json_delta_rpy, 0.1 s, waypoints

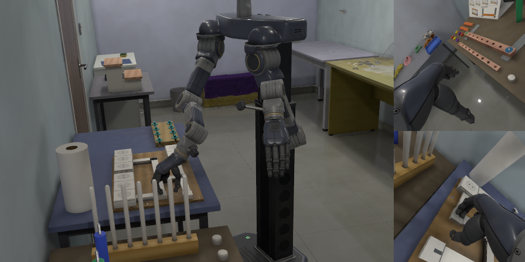R 480 189 40, 4 1 -100, 97 -24 4, 39, tips 15 19 124, 23 72 124, 6 72 124, -10 40 66, -21 39 59. L 265 537 216, 0 0 -100, -50 -87 -1, 96, tips 15 12 123, 21 -106 124, 4 -106 125, -13 -107 122, -28 -104 102. Base. Camera 975 1588 772, -39 -86 -33, -90 42 -6

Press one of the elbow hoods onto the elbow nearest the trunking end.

{"right": {"position": {"x": -5.8, "y": -2.2, "z": -21.7}, "rotation": {"roll": -0.1, "pitch": 2.4, "yaw": 0.3}, "grip": 0.46, "thumb": {"thumb_x": 0.8, "thumb_y": -0.6, "thumb_z": 0.0}, "index": {"index_x": 2.0, "index_y": 4.6, "index_z": 2.4}, "middle": {"middle_x": 2.0, "middle_y": 7.0, "middle_z": 3.9}, "ring": {"ring_x": -0.1, "ring_y": 0.3, "ring_z": -0.7}, "little": {"little_x": -0.2, "little_y": 0.5, "little_z": -0.4}}, "left": {"position": {"x": 2.7, "y": 1.0, "z": 0.0}, "rotation": {"roll": -0.2, "pitch": 0.0, "yaw": -0.5}}, "base": {"forward": -0.6, "left": 0.6, "turn_left": 0.0}}
